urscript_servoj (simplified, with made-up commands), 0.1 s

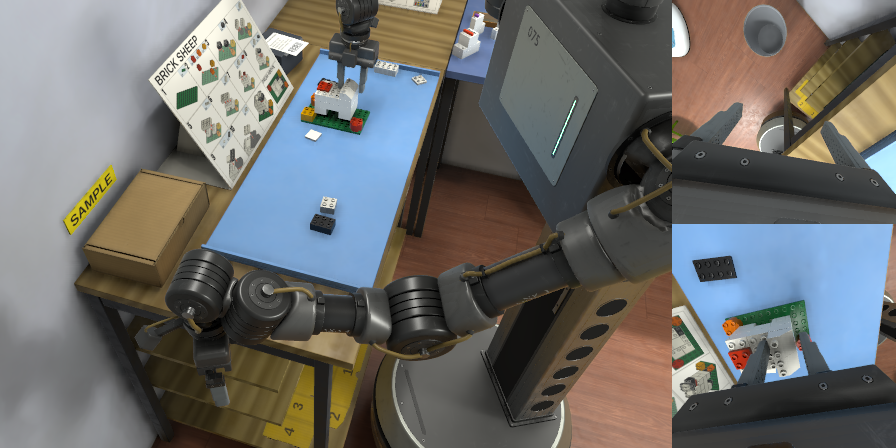R joints 82 93 -105 119 -69 -11 52, 280 -552 108, 1 0 -100, -88 47 -1, 43. L joints 42 -8 0 69 -16 -113 21, 638 163 112, 0 0 -100, 0 -100 0, 110. Torso joints 804. Base. Camera 562 614 927, -14 -65 -75, -98 18 3
right: servoj([1.4306, 1.6189, -1.8383, 2.0745, -1.2012, -0.1895, 0.9119])
right: rq_move(156)
left: servoj([0.7372, -0.1468, -0.0041, 1.2093, -0.2793, -1.9661, 0.3614])
left: rq_move(0)
set_torso([0.804])
set_base([0.000, 0.000, 0.0000])

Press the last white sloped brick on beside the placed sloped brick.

right: servoj([1.4310, 1.6181, -1.8374, 2.0714, -1.2042, -0.1833, 0.9096])
right: rq_move(151)
set_base([0.000, 0.000, -0.0002])
